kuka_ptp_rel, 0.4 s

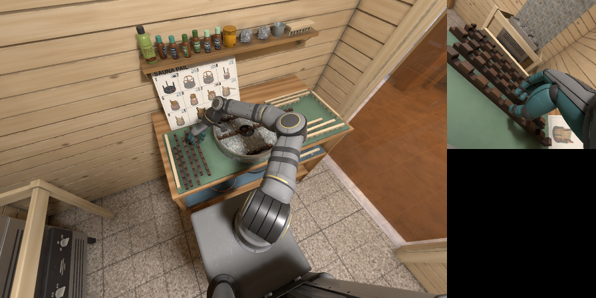R joints 53 79 71 87 -31 56 -82, 501 66 59, 0 14 -99, -1 99 14, 19, tips 13 24 104, 20 55 105, 5 55 105. Torso joints 521. Base. Head -22 56. Camera 6 132 721, 51 -21 -83, -37 -93 0

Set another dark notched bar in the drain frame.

PTP_REL {A1 -0.02, A2 0.73, A3 -0.16, A4 -0.28, A5 -0.06, A6 -0.27, A7 -0.63}
GRIP(19.2)
